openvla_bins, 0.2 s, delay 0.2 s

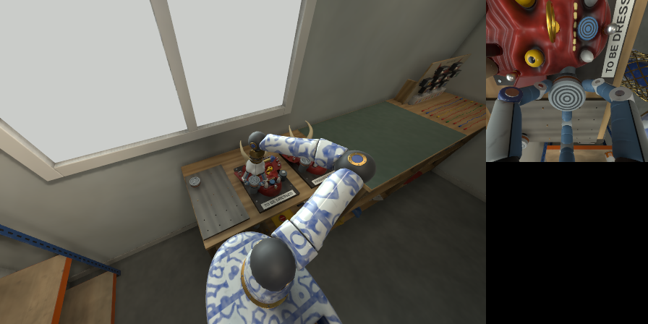R 57 92 814, 0 69 72, -7 72 -69, 52, tips 0 -34 146, 29 17 146, -30 17 146. Base. Camera 1612, 0 -69 -72

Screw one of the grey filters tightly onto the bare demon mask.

128 129 129 128 128 128 67 128 128 128 128 128 128 128 128 128 128 128 128
